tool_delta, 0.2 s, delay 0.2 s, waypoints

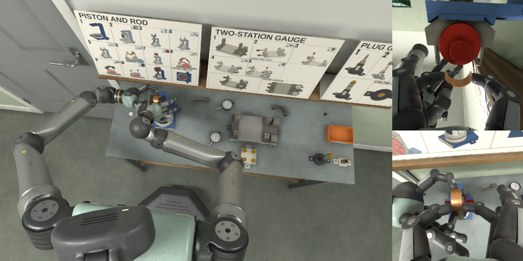R -166 1054 419, 10 72 69, 99 -2 -12, 14, tips 0 -18 129, 23 78 145, 0 14 130, -23 84 143. L -164 1067 431, 99 -1 -13, 13 -4 99, 43, tips 0 32 129, 23 -78 145, 0 -28 130, -23 -84 143. Base. Camera 1307, 0 96 27, 100 0 0

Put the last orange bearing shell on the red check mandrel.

R500500499500500500486t500506496i500500500m500490495r500504497 L500500501500500500503t500502500i500500500m500499500r500501500 B500499500
